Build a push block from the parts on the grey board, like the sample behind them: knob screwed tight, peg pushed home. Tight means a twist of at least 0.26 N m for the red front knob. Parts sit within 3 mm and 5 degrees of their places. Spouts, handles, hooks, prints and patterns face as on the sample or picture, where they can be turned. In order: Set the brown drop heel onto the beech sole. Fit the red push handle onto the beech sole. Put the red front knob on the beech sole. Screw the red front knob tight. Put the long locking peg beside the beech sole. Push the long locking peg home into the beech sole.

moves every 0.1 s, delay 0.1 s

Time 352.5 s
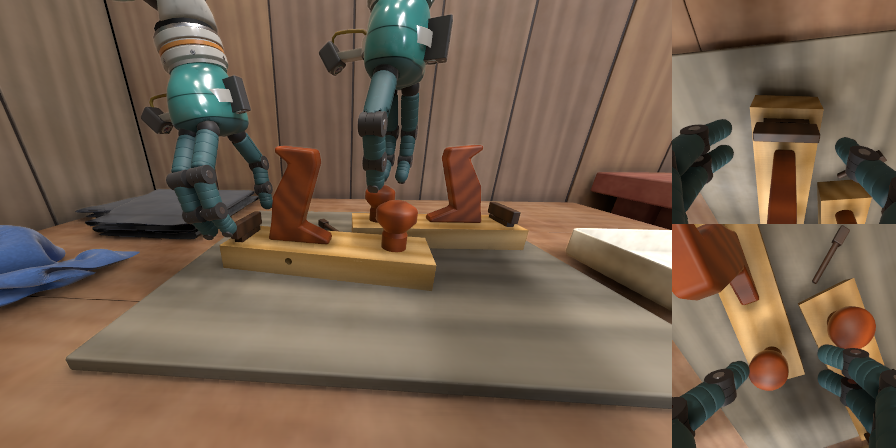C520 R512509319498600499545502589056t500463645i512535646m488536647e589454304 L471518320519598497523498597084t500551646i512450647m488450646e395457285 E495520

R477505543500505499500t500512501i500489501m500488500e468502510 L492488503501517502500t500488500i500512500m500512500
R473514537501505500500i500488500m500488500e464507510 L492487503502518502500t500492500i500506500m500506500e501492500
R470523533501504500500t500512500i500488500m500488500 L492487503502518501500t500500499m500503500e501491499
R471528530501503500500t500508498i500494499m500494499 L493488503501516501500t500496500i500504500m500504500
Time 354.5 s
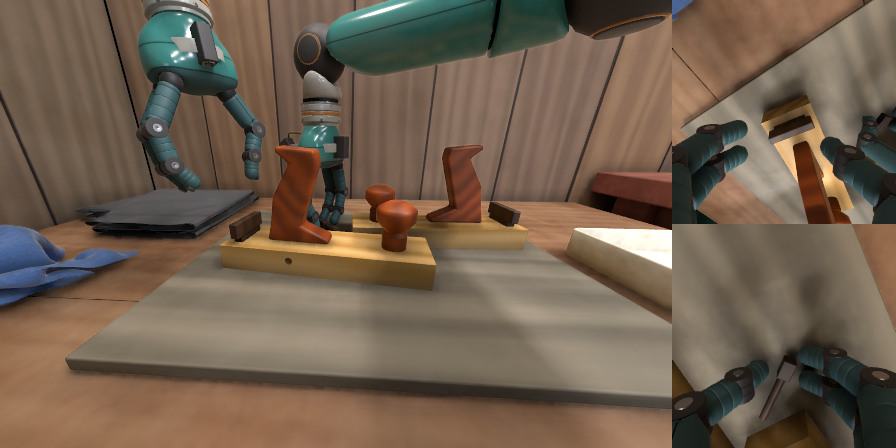C520 R493532346499600501553500585024t500479645i512520646m488519646e561467311 L466508321514599492562497578060t500539645i512462647m488462646e396452284 E495520

Rt500504500i500496500m500496500
hold
Rt500504500i500496500
Rt500504500i500496500m500496500
Rt500504500i500496500m500496500
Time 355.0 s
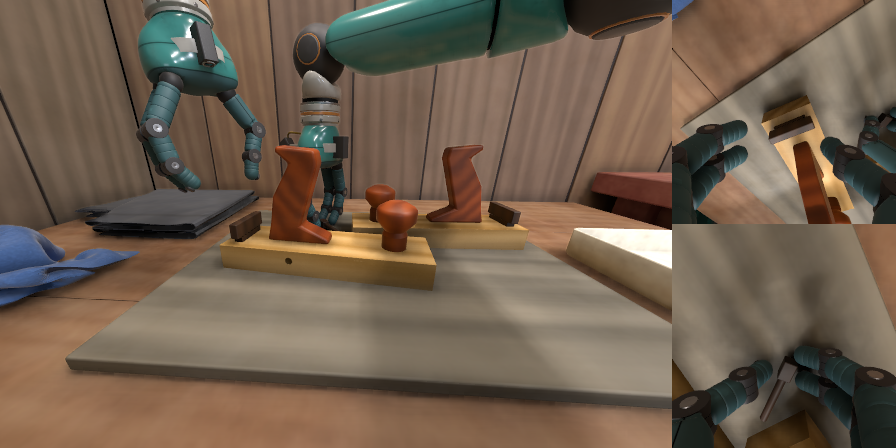C520 R493532346499600501553500585016t500483645i512516646m488516646e560467311 L466508321514599492562497578060t500539645i512462647m488462646e396452284 E495520

Rt500504500i500496500
Rt500504500i500496500m500496500
Rt500501500i500500501m500501500
Rt500513495i500491497m500491497
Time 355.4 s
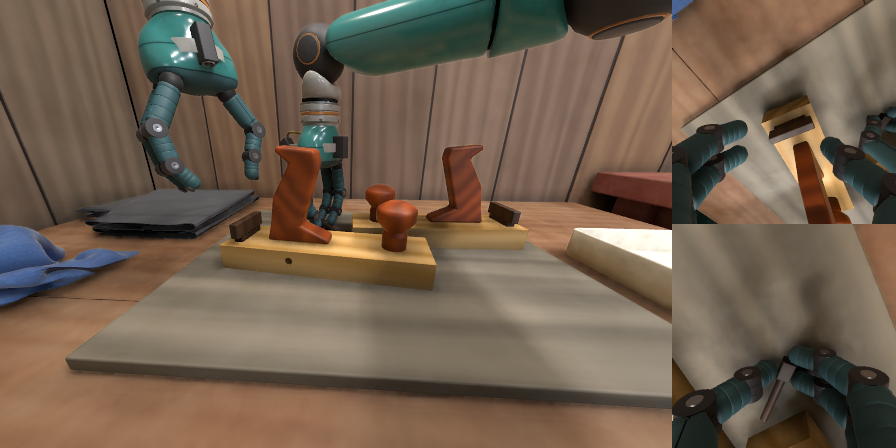C520 R493532346499600501553500585009t500486645i512512646m488512646e560467311 L466508321514599492562497578060t500539645i512462647m488462646e396452284 E495520

Rt500523488i500482492m500482492
Rt500526485i500479489m500479490
Rt500516491i500490495m500482492
Rt500513494i500500501m500484494
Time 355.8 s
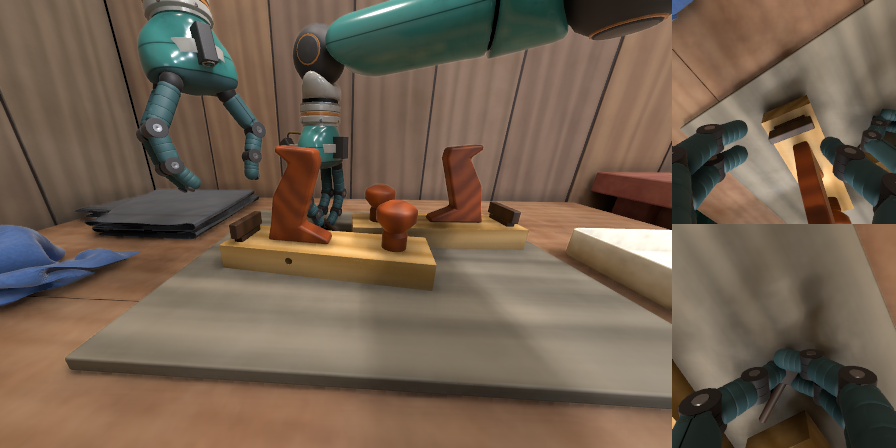C520 R493532346499600501553500585000t500493642i512498640m488512646e560467311 L466508321514599492562497578060t500539645i512462647m488462646e396452284 E495520

R501501500i500505504
Rt500512495i500506504m500484494
R501500500t500510496i500507504m500485494 L501500501500501500500
R501491501t500508496i500508504m500486494 L503499505500504500500
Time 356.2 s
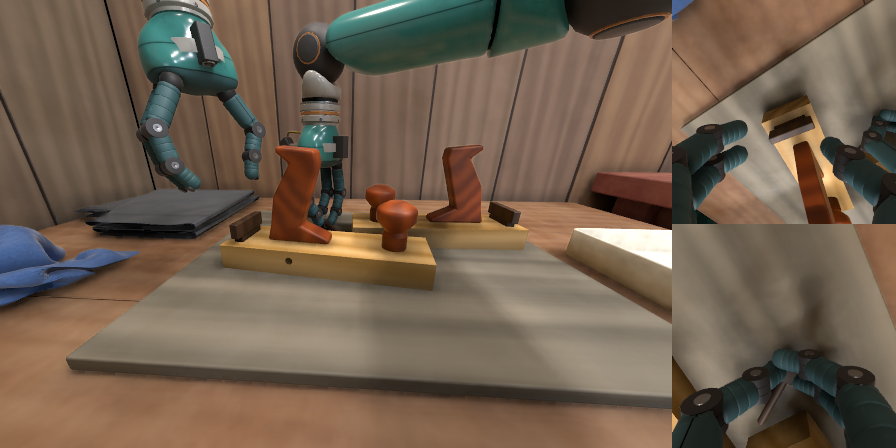C520 R493532346499600501553500585000t500493643i512499642m488513647e561467311 L466508321514599492562497578060t500539645i512462647m488462646e396452284 E495520

R502480501t500505497i500510504m500487494 L505498509500508500500
R506469501500498500500t500501499m500490496e506481499 L508500510500512500500
R512463501500495500500t500499500m500491496e510478499 L509504510499516500500
R517457502500493501500t500501500i500497499m500490496e515477498 L510506509499519500500
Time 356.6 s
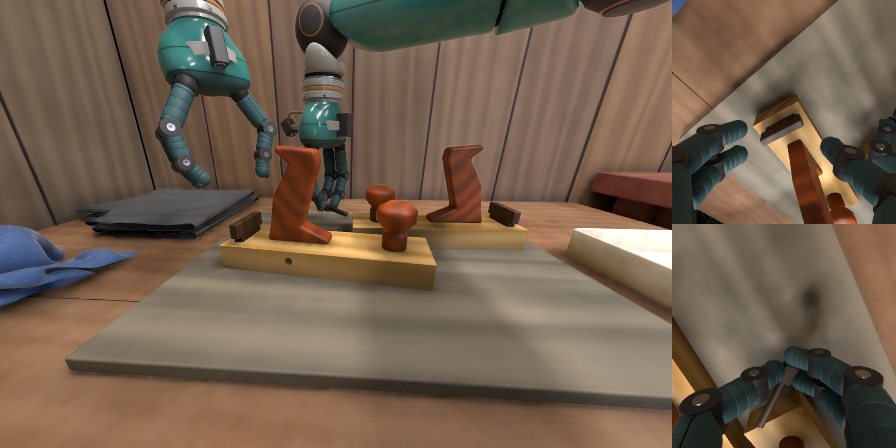C520 R496520346499600501550499586003t500491644i512509646m488512646e563461310 L469509325512599489575498566060t500539645i512462647m488462646e401454288 E495520

R521455502500492501500t500506498i500494498m500488495e518479497 L510507508500519500500
R523453502500492501500t500510496i500492497m500487495e519477495 L510506508501519500500
R523454501499492500500m500488495e516478494 L510507507500519500500
R522453502500492500500e513479494 L510508507500519500500
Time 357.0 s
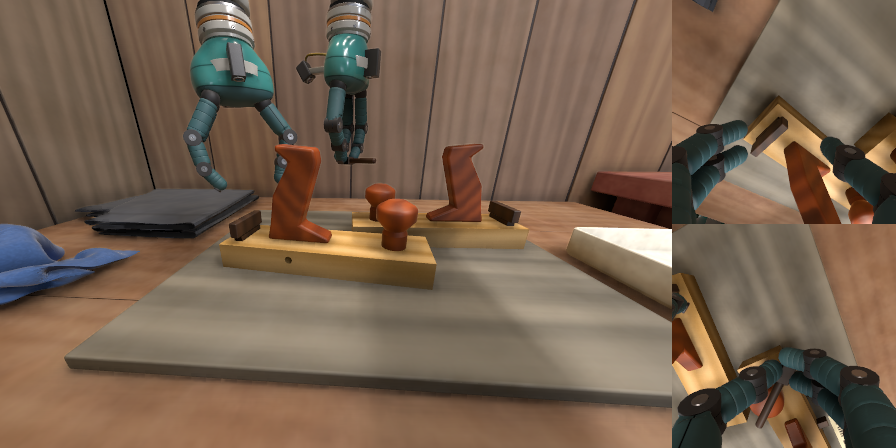C520 R504503347497600501541500591000t500490644i512503644m488511646e570453309 L472511328509599486589498545060t500539645i512462647m488462646e406455291 E495520

R521456499500491500500t500508497i500499500m500489496e513479493 L510508507500519500500
R520457490499488501500t500507497i500502501m500490496 L510507507500519500500
R516462479499486501500t500506497i500503501 L511507506500519500500
R507479466500486501500t500504498i500503501m500491497 L511508506500519500500
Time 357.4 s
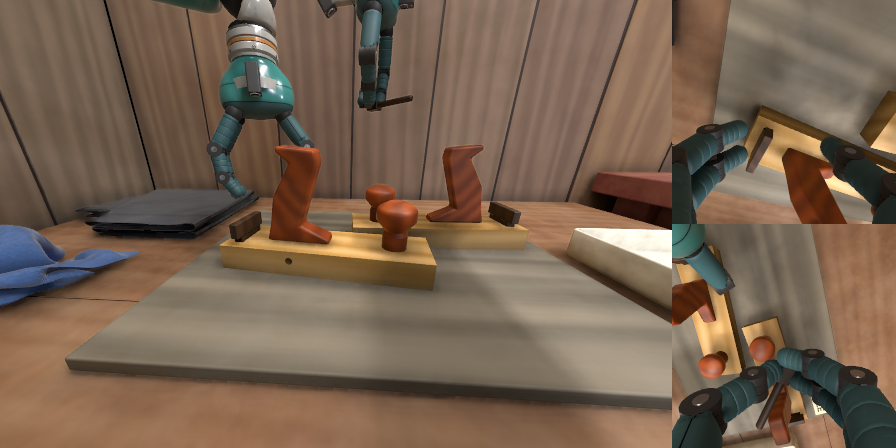C520 R513484344496600500526501596000t500491644i512503644m488512646e576444306 L476514331505599484598498518060t500539645i512462647m488462646e414458294 E495520

R497496457500487501500t500503499m500492497 L511507506500519500500
R491510454500489501500m500491497 L512507505500518500500
R487517455499490501500t500505498i500499499 L515506503500518500500
R484522457499491501500i500499500e501505501 L519505500500519500500
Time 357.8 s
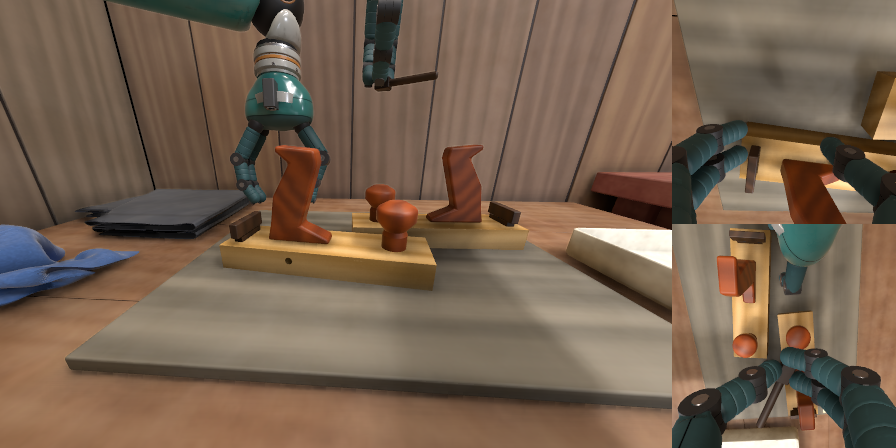C520 R510484324494600500506501600001t500489645i512505645m488511646e584444303 L482518333499598482599499487060t500539645i512462647m488462646e424461298 E495520

R483525458499493501500 L521506497499517500500
R483526460499494501500 L519512493499511500500
R483527461499494501500t500504498i500501500m500493497 L515518490500506500500
R483527462500494501500 L507522491500503500500
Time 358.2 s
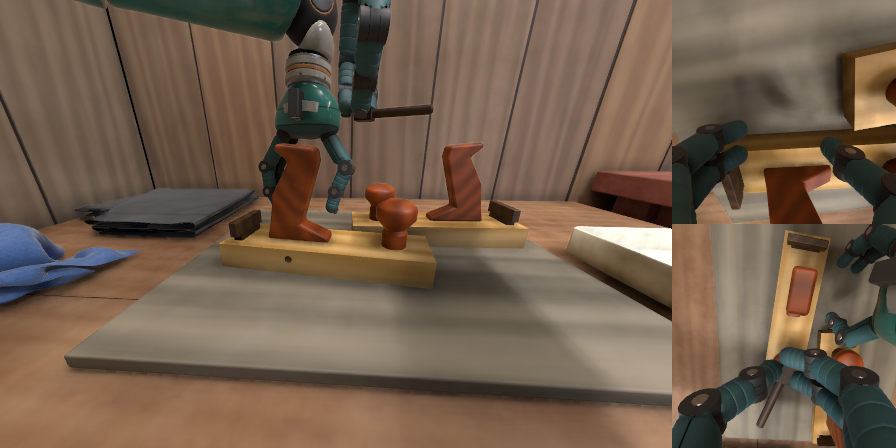C520 R504493308493600498497501600001t500490645i512505645m488511646e583446304 L490521331496598482595498470060t500539645i512462647m488462646e430462299 E495520

R483526464500494501500t500503499 L502520494
R486521472499496501500 L500511498
R491514481500493501500t500506498i500499500m500492497
R496507490501478501500 L500500500
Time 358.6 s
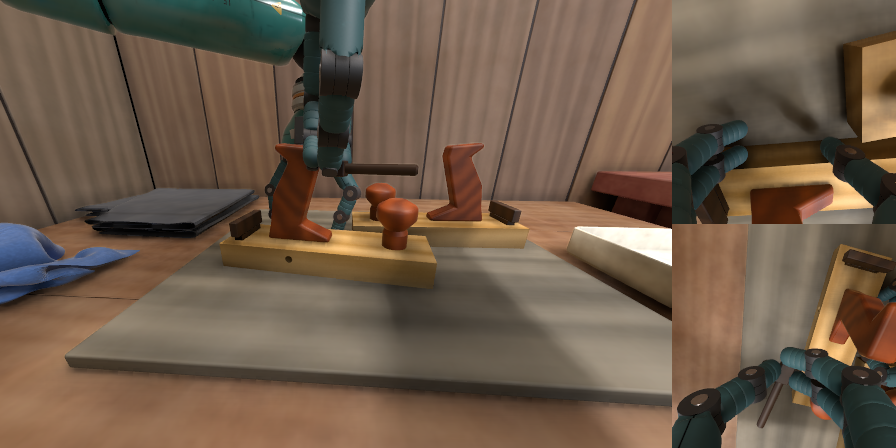C520 R497504294492600498487501599002t500489645i512505645m488511646e576451307 L491528329495598482595499468060t500539645i512462647m488462646e431466299 E495520

R499503497502462501500m500492497e498505501
R500500501503456501500
R500500501503454501500t500504498m500493497
R500501500503454501500t500503499i500501501
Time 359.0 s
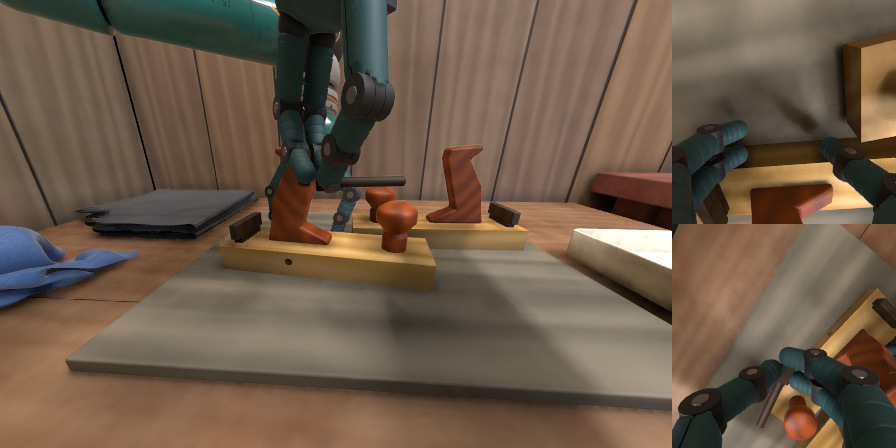C520 R497505293492600497433497574001t500490645i512505645m488511646e575454308 L491528329495598482595499468060t500539645i512462647m488462646e431466299 E495520

R500500500504454501500m500494498
R500500500504454501500t500503499i500502501
R500500500503454501500m500495498
R500499501503455501500t500502499e501504501
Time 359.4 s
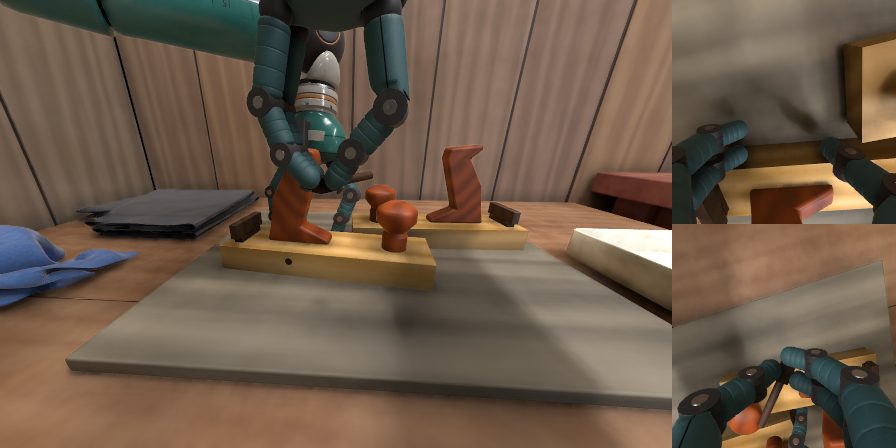C520 R497505293492600498403493523002t500489645i512506645m488511646e575457308 L491528329495598482595499468060t500539645i512462647m488462646e431466299 E495520

R499502500503459501500i500501500m500496499
R494509498502474501500i500501500
R487518496501489500500
R480529495500495500500t500503499m500495498
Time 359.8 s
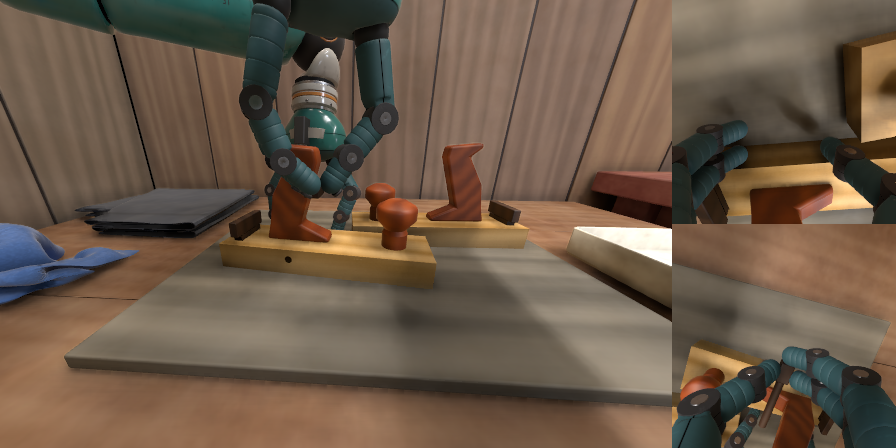C520 R495507292492600497403491476003t500489645i512507646m488511647e574459309 L491528329495598482595499468060t500539645i512462647m488462646e431466299 E495520

R476535494500496501500i500499500
R477537495500496501500t500504499m500494498
R483534497500497501500
R491528499
